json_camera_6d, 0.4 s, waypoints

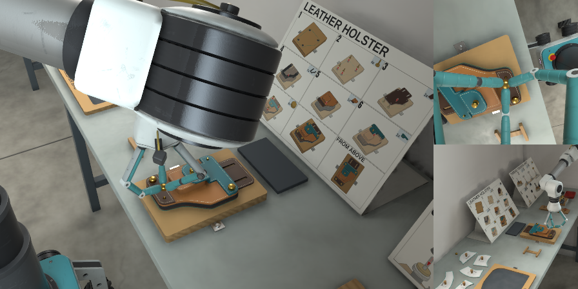R -101 99 903, 0 76 64, -93 -24 28, 9, tips 0 -11 166, 10 6 167, -10 5 166. Base. Camera 704, 0 -76 -64
{"arm": {"position": [-0.101, 0.099, 0.903], "rotation": [-0.367, 0.599, -0.711, -0.930, -0.237, 0.280], "gripper": 0.009, "thumb": [0.000, -0.011, 0.166], "index": [0.010, 0.006, 0.167], "middle": [-0.010, 0.005, 0.166]}, "base": [0.000, 0.000, 0.000]}

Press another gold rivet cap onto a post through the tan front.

{"arm": {"position": [-0.101, 0.109, 0.912], "rotation": [-0.367, 0.599, -0.712, -0.930, -0.237, 0.279], "gripper": 0.000, "thumb": [0.000, -0.007, 0.165], "index": [0.004, 0.002, 0.163], "middle": [-0.003, 0.002, 0.163]}, "base": [0.000, 0.000, 0.000]}
